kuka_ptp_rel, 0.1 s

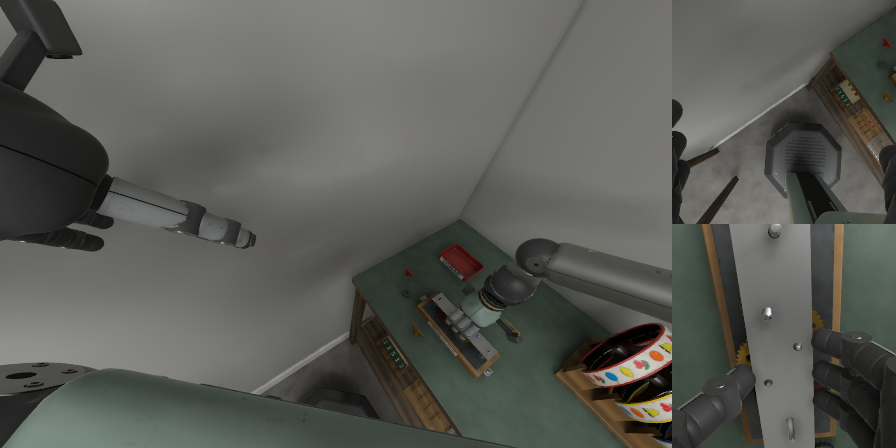R joints 80 62 -107 113 -67 -11 9, 409 -318 80, -3 4 -100, -63 77 5, 37, tips 0 -28 145, 23 26 147, 0 26 146, -23 26 146. L joints 23 132 64 144 -66 67 -82, 244 194 593, 42 0 -91, 0 -100 0, 126, tips 0 76 145, 23 -74 147, 0 -74 147, -23 -74 147. Torso joints 846. Base. Camera 131 11 752, 66 10 -74, 15 -99 0

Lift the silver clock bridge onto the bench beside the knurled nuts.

R: PTP_REL {A1 0.17, A2 0.07, A3 0.11, A4 0.24, A5 -0.25, A6 0.08, A7 0.20}
R: GRIP(21.9)
